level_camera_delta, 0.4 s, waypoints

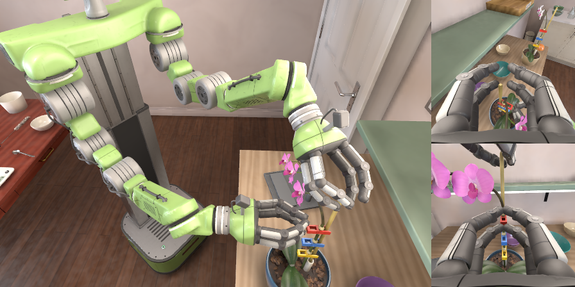R 156 499 274, 100 -1 -9, -9 0 -100, 0, tips 18 -6 147, 18 7 148, -18 7 146, -18 -6 147. L 214 384 256, 32 47 -82, -93 -1 -37, 13, tips 18 15 147, 18 -14 147, -18 -14 147, -18 15 146. Base. Camera 826, -3 68 73, 100 5 0

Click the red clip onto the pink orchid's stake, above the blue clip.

R505500500t500505498i500492497m500495498r500505497 L495500502500500500501t500500500i500500500m500500500r500500500 B500500500
